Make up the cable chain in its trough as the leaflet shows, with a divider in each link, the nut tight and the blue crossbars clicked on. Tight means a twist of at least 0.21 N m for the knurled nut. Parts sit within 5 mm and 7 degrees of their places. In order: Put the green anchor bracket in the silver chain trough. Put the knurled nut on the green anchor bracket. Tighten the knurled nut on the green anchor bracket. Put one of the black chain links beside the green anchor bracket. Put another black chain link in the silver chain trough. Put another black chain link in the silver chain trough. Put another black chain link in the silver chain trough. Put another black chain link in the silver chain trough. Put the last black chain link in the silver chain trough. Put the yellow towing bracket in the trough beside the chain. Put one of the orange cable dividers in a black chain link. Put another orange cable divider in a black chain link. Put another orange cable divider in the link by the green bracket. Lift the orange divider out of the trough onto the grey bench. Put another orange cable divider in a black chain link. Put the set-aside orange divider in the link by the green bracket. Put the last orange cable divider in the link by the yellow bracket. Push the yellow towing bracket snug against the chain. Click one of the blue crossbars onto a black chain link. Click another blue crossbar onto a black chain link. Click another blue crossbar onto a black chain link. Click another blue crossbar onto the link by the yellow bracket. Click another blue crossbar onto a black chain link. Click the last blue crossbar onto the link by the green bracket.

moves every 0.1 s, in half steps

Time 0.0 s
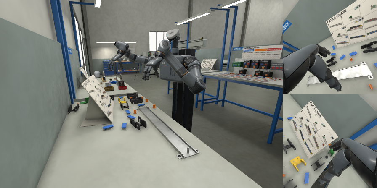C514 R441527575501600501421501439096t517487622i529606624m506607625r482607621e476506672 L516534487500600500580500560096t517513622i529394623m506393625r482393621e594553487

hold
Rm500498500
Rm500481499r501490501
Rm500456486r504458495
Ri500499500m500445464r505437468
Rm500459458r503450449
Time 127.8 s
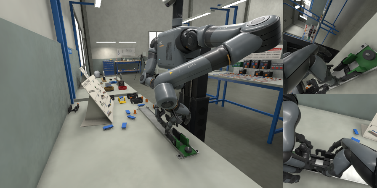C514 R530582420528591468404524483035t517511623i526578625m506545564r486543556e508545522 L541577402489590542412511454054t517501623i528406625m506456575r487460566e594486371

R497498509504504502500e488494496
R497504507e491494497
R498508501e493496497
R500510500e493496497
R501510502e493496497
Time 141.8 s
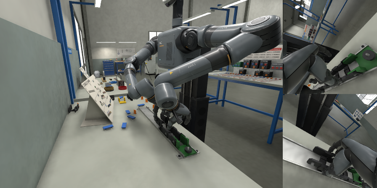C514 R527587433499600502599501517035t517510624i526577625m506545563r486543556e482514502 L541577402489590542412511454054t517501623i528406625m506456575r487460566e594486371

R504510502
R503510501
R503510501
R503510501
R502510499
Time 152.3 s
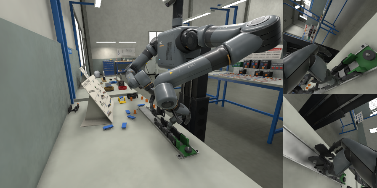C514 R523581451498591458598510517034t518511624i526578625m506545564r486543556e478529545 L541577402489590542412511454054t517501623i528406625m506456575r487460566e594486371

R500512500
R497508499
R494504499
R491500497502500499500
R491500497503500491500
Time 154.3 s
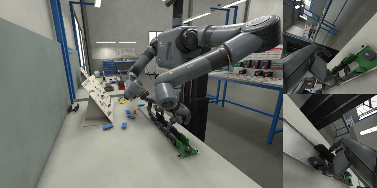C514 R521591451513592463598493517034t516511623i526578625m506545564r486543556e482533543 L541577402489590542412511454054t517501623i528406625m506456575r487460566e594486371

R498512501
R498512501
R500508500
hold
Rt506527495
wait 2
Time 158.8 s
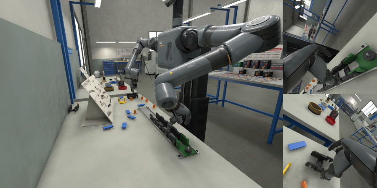C514 R478584585501600500488500599051t517501624i528592625m506544575r487540566e502469609 L541577402489590542412511454054t517501623i528406625m506456575r487460566e594486371

R503540501t500505500i500496500
R500536500t500505500i500496500
R500524500t500505500i500496500
R502512499t500504500i500496500
R502506499t500504500i500496500
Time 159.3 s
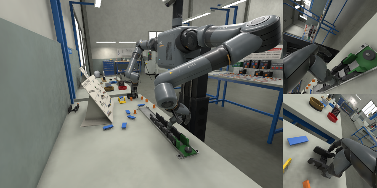C514 R478592585501600500488500599041t517508624i527586625m506544575r487540566e500476609 L541577402489590542412511454054t517501623i528406625m506456575r487460566e594486371

Rt500503500i500496500
Rt500503500i500496500
Rt500503500i500496500
Rt500498500i500500499
Rt500508500i499491499m500500499r500500499
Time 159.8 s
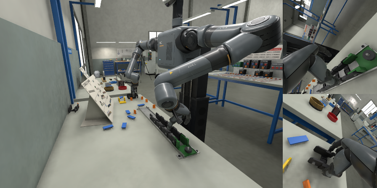C514 R478593585501600500488500599037t517510624i527582625m506544575r487540566e500476609 L541577402489590542412511454054t517501623i528406625m506456575r487460566e594486371

R500496500t501519498i498482497m500500497r500500497
R500480500t502527496i498475496
R501462494500504500500m500500497r500500497
R515438475498516497500t504528495i498474494m500500497r500500497
R529422454496528493500i498474494m500500497r500500497
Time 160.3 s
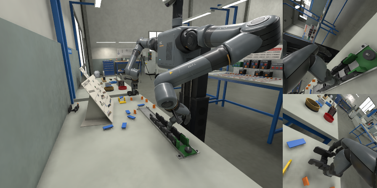C514 R480582581502600499497501600033t514513623i527580625m506544570r487540562e501471609 L541577402489590542412511454054t517501623i528406625m506456575r487460566e594486371

R541426431493540490500m500500497r500500497
R550438413490550490500t506527495m500500497r500500497
R552452402490556490500
R550464399490558490500m500500497r500501498
R549472394489558491500e462540483
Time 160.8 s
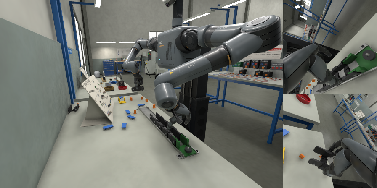C514 R493568556507599488545507589033t515513624i527580625m506544565r487541558e498472607 L541577402489590542412511454054t517501623i528406625m506456575r487460566e594486371

R547480388490558492500
R545486385490558492500i498473494m500501498r500501499
R542492384489556495500
R540498381492552498500
R538502378492550498500
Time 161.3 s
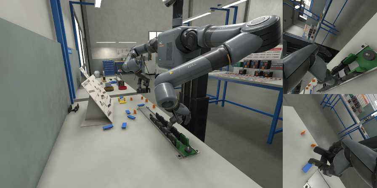C514 R505566523501598479583510554033t515513624i527580625m506545563r487542557e486489599 L541577402489590542412511454054t517501623i528406625m506456575r487460566e594486371

R533506378494548499500
R531512378497546502500
R531516375499540503500
R528520374502534503500
R527524376506528505500
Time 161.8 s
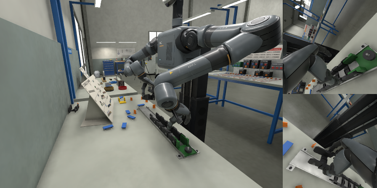C514 R511569494492598481597512523033t515513624i527580625m506545563r487542557e475512576 L541577402489590542412511454054t517501623i528406625m506456575r487460566e594486371

R528528377510522508500
R529534386516510509500
R528538402517502508500
R519532439511500505500
R509524477502498503500
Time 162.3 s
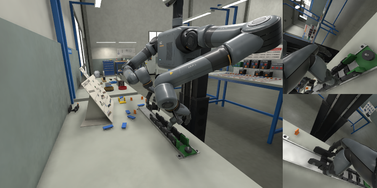C514 R517579467484599496597516517033t515513624i527580625m506545563r487542557e473523541 L541578402489590542412511454054t517501623i528406625m506456575r487460566e594486371

R502512496t506527495r500501500
R501504502
hold
hold
hold
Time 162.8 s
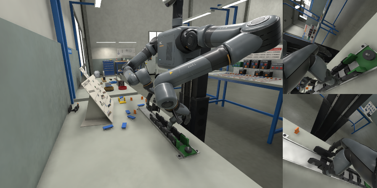C514 R517581467484599495597517517034t517512624i527580625m506545563r486543557e473523541 L541577402489590542412511454054t517501623i528406625m506456575r487460566e594486371

hold
R499498503503502501500
R499496503504502502500
R501498502504502502500
R500506500
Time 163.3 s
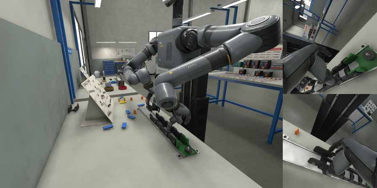C514 R517580467483598498597517516034t517512624i527580625m506545563r486543557e473523540 L541577402489590542412511454054t517501623i528406625m506456575r487460566e594486371

R500510500
R501510502
R498508501
R493504497
R491502497501500497500
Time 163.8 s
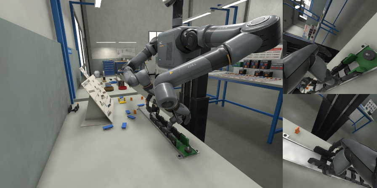C514 R516582467483599498597517516034t517512624i527580625m506545563r486543557e474523540 L541577402489590542412511454054t517501623i528406625m506456575r487460566e594486371

R489502495503500491500
R491504497506500484500
R491506497508500480500
R491510497508500480500
R494510499504500488500
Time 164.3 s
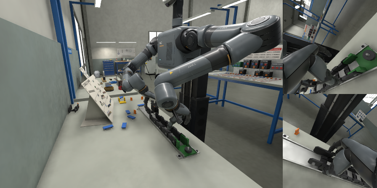C514 R514584466499600504599500517033t516513624i527580625m506545563r486543557e475525539 L541577402489590542412511454054t517501623i528406625m506456575r487460566e594486371

R501510502
R504510502
R504510502
R504510502
R504510502
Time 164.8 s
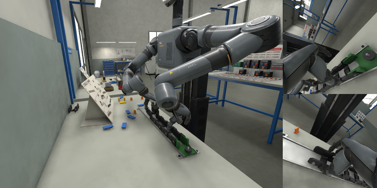C514 R515587467499600504599500517034t517512624i527580625m506545563r486543557e476526539 L541577402489590542412511454054t517501623i528406625m506456575r487460566e594486371

R503510501
R500510500
R500510500
R500510500
R499512498
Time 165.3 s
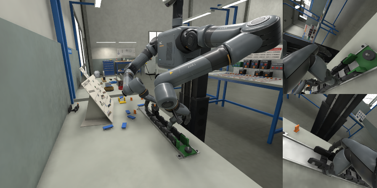C514 R515590467499600504599500516034t517512624i527580625m506545563r486543557e477527539 L541577402489590542412511454054t517501623i528406625m506456575r487460566e594486371

R499512498
R500510500
R500510500
R500508500
hold
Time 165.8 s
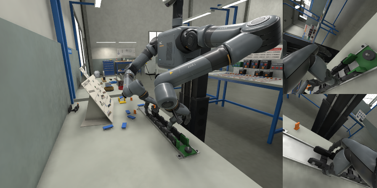C514 R515593466499600504599500517034t517512624i527580625m506545563r486543557e478528538 L541577402489590542412511454054t517501623i528406625m506456575r487460566e594486371

hold
Rt503519497i498481496
R500498500t501506500i500494500
Rt500499500i500501500
R500494500t500499500i500501500
R500480500t500499500i500502500
R501464502500502500500t500498500i500502500
R513452508495512503500t500494500i500506500m500499502r500499502
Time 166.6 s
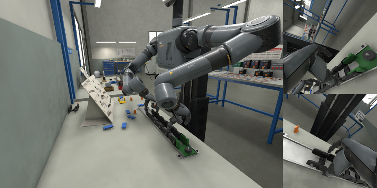C514 R516587467499600503599501515039t516509624i527583625m506545563r486543557e477527539 L541577402489590542412511454054t517501623i528406625m506456575r487460566e594486371

R526448516487520506500t500490500i501510500m500499506r500499505
R524452532489528505500t500490500i501510500m500498507r500499505
R509456542496532501500m500499507r500499506
R470456537505520497500i500502500m500500506r500499505
R436454527510504493500r500499504
